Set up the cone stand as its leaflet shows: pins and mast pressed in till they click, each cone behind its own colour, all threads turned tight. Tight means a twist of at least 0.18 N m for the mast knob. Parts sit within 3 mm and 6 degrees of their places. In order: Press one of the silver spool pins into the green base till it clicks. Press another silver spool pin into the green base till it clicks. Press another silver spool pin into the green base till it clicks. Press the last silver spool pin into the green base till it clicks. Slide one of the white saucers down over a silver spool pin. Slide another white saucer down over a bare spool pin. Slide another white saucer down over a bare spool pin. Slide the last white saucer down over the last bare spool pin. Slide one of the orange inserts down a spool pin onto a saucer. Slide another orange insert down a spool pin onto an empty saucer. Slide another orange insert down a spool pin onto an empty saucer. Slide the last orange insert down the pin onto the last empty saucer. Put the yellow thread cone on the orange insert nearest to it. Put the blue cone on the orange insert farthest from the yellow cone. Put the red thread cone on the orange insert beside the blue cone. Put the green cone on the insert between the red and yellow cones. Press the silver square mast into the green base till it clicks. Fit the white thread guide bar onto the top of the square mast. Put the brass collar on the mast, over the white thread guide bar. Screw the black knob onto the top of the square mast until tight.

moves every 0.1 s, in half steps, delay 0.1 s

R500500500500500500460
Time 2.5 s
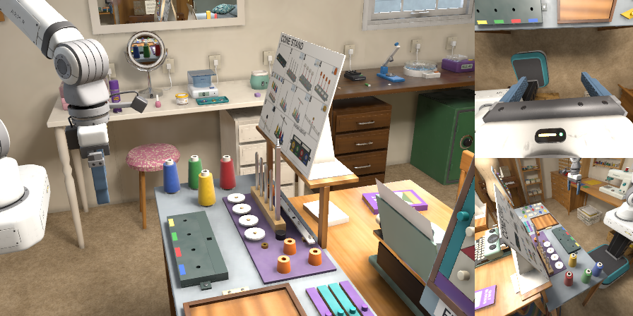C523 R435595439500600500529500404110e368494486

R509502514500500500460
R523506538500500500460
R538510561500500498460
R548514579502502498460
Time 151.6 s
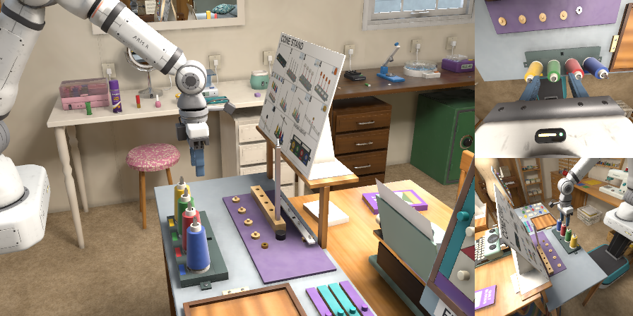C523 R476616507500600500525500403058e400506504

R589456515
R591456515
R591458515
R591460515
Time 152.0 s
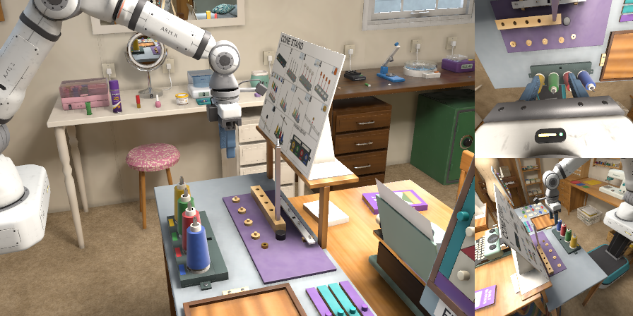C523 R498605510500600500525500403058e414516506

R589462515
R587466515500502498500
R577478514
R562492511
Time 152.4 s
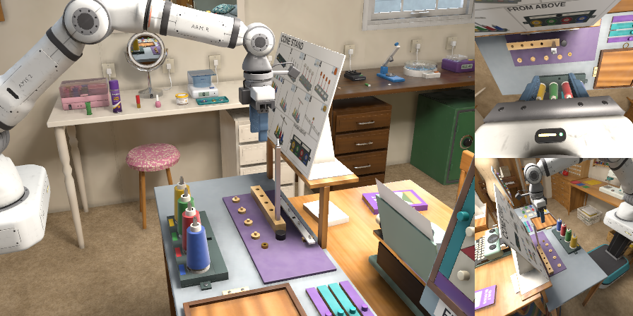C523 R515597513500600500524500403058e424527507

R540508505
R521518503
R506514501
R502504500
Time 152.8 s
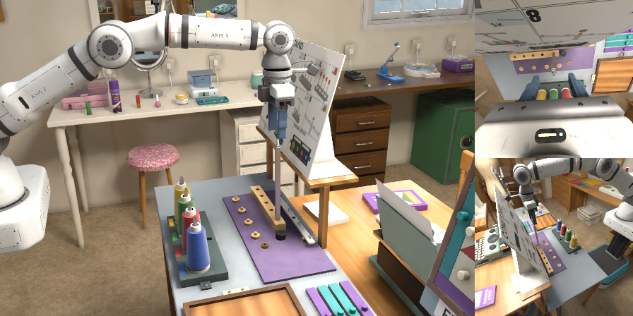C523 R525598514500600500524500403058e433540508

hold
hold
R500526500500500500476
R500552500
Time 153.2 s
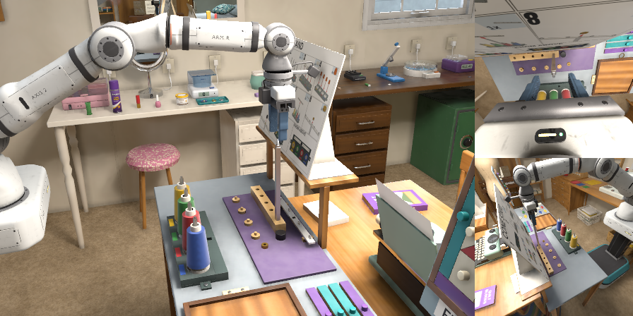C523 R525599514500600500524500403058e433540508

R500568500
R500570500
R498560500
R498546500
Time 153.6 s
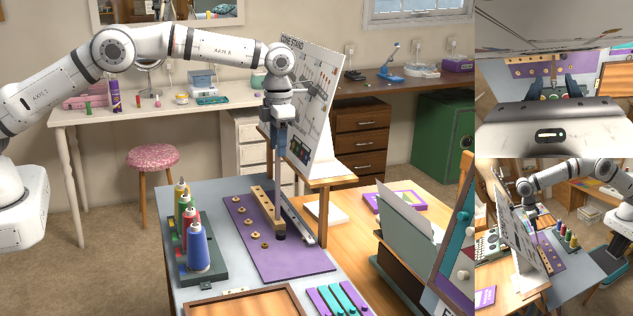C523 R525612514500600500524500403040e434542508

R498524500
R500506500
hold
hold
R500500500500500500466
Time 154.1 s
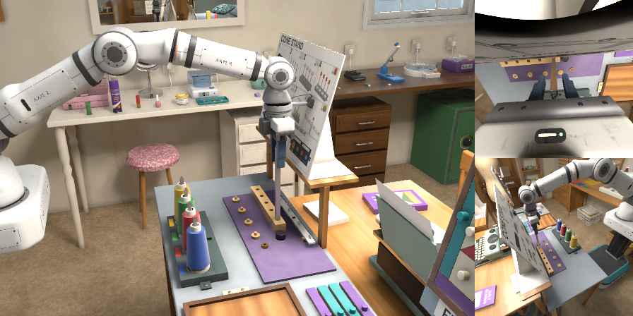C523 R525618514500600500524500403034e434543508

hold
hold
hold
hold
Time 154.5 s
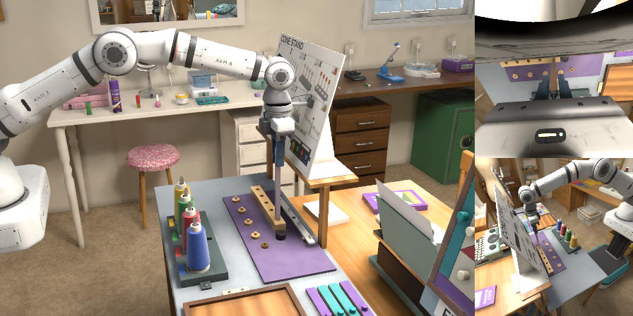C523 R525618514500600500524500403014e434543508

hold
R500496500
R500484500
R500468500
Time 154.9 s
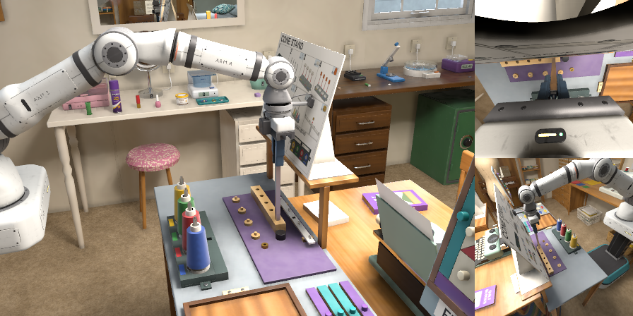C523 R525617514500600500524500403011e434543508

R498444500
R496430499
R485438495
R469460489
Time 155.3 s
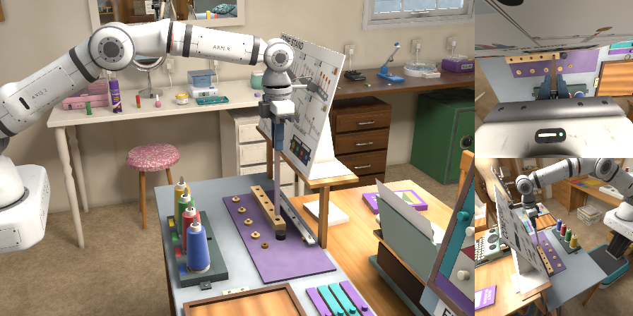C523 R525606514501600500524499403011e433540508

R442476478
R417488469
R402498466
R398506465
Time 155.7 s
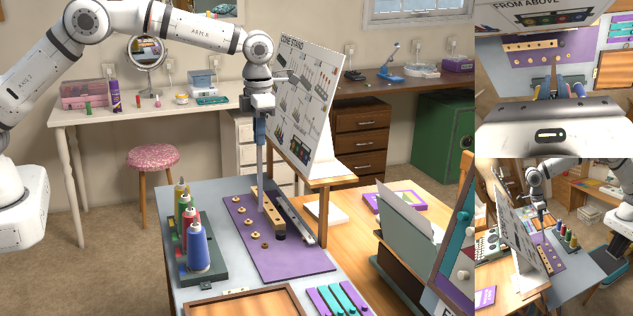C523 R511602509501600500524499403011e422525506

R398514465
R400518465
R409524469
R425530474
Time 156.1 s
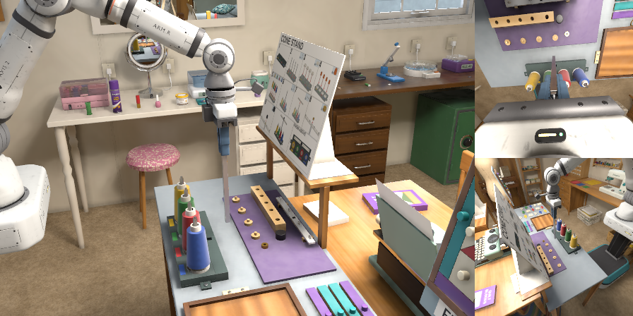C523 R489606502501600500524499403011e406510503

R451534482
R475530491
R491518496
hold
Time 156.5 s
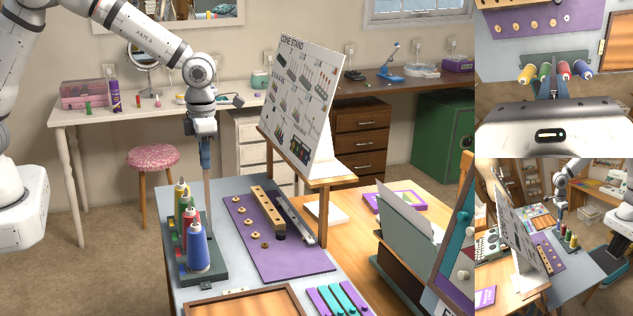C523 R479613499500600500524500403011e400506501

hold
hold
R500506502
R500512502
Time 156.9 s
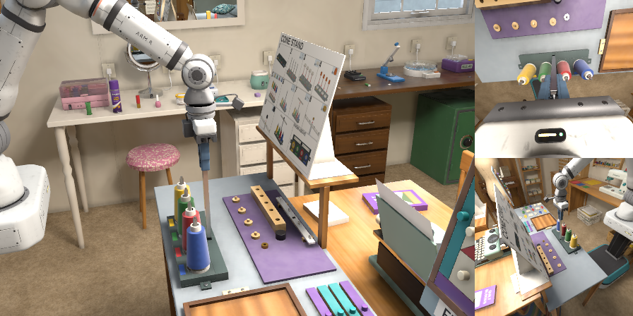C523 R479613499500600500524500403011e400506501

R500516502
R500514500
R498508500
hold
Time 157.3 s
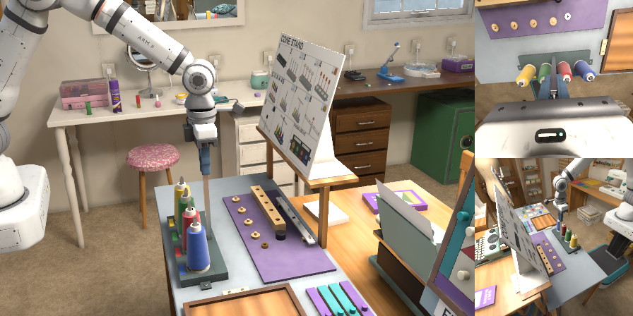C523 R479616499500600500524500403011e402507501

hold
hold
R500510500
R500520500
R500526500
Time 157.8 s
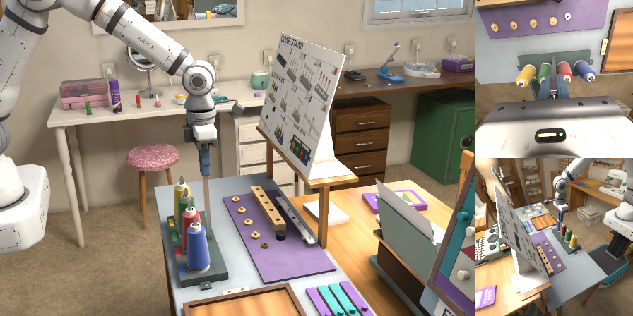C523 R479617499500600499524499403011e402507501

R500524500
R500520502
hold
hold
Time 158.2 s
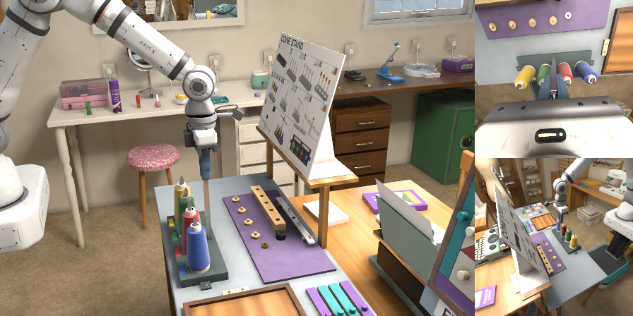C523 R479619499500600500524500403011e404508501

R500508502
R500498502
R498496502
hold
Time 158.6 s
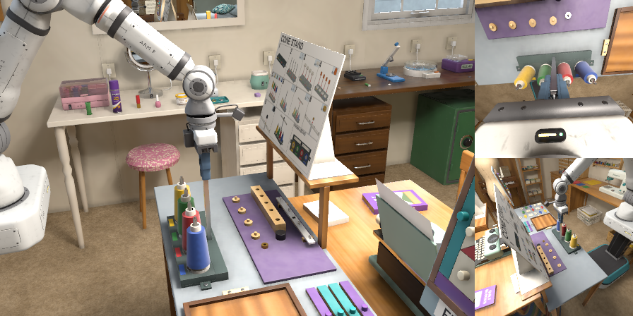C523 R479619499500600500524500403011e403508501

hold
R500496502500500500517
hold
hold
hold
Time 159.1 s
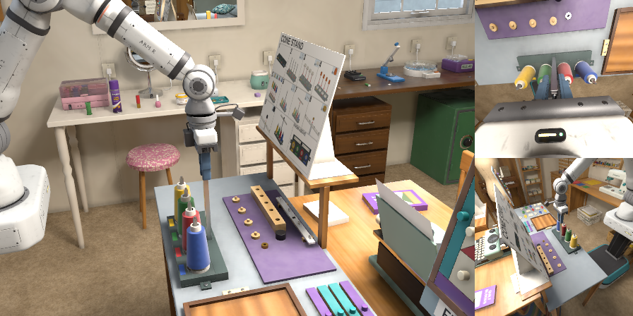C523 R479619499500600500524500403024e403508501

R500480498
R500446500
R498420500
R498414500
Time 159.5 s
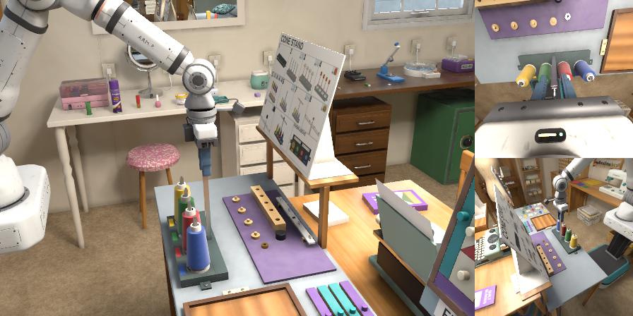C523 R479613499500600500524500403028e401506501

R504432501500494498500
R515464505497486495500
R527494510494476493500
R536514513493470489500
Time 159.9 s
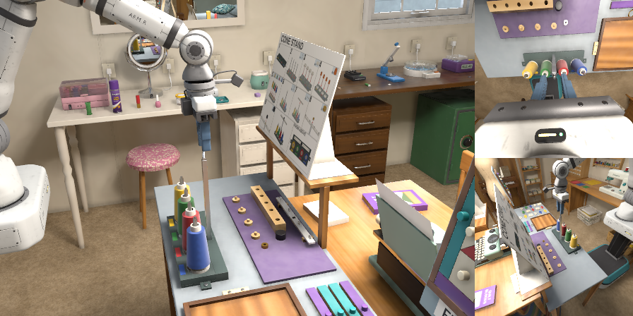C523 R480600500502600499528498404028e395503501

R536528515493466487500
R534532515493464487500
R534534515493464487500
R534534513493466487500
